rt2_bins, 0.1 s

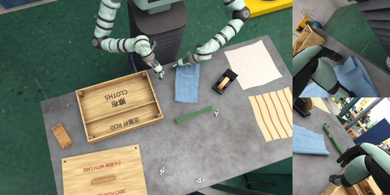R 403 -135 982, 16 6 -98, 91 36 18, 30, tips 13 18 104, 18 61 105, 3 60 105. L 347 32 860, -1 -3 -100, 19 98 -3, 81, tips 14 22 97, 18 -87 105, 3 -91 105. Base. Camera 848 -361 2091, -29 10 -95, 31 95 1

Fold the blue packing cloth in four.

0 128 128 128 128 128 128 159 128 128 128 128 128 128 128 128 128 128 129 128 128 128 128 0 128 126 129 128 128 128 128 128 128 128 128 128
